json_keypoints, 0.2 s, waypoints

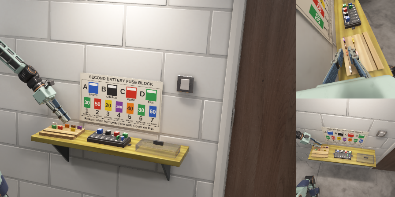R 409 -323 800, -11 -70 -71, -99 17 0, 21. Base. Camera -1355 -839 1355, 97 6 -23, 8 -100 6
{"arm": {"points": [423.1, -239.6, 885.0, 429.6, -326.9, 800.3, 389.1, -320.1, 800.2]}, "base": [0.0, 0.0, 0.000]}

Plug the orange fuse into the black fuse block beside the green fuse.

{"arm": {"points": [422.2, -240.8, 875.1, 428.8, -328.0, 790.3, 388.3, -321.3, 790.2]}, "base": [0.0, 0.1, 0.000]}
